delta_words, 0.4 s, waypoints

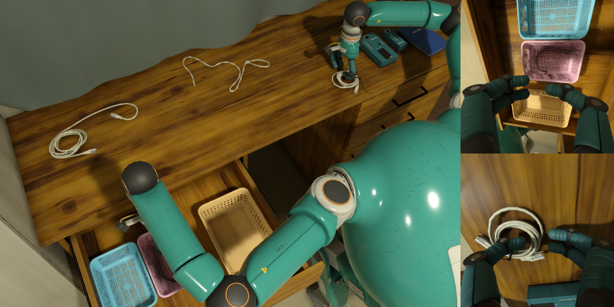R 343 1022 1033, 0 100 0, -36 0 93, 31, tips 0 -25 129, 12 24 131, -12 24 131. L -197 951 402, 5 99 -16, -41 16 90, 22, tips 0 20 130, 12 -19 131, -12 -19 131. Camera 1159, -3 82 57, 100 4 0

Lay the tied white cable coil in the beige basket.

R down 17 close 1t500500500i500499500m500500500 Lt500500500i500500500m500500500
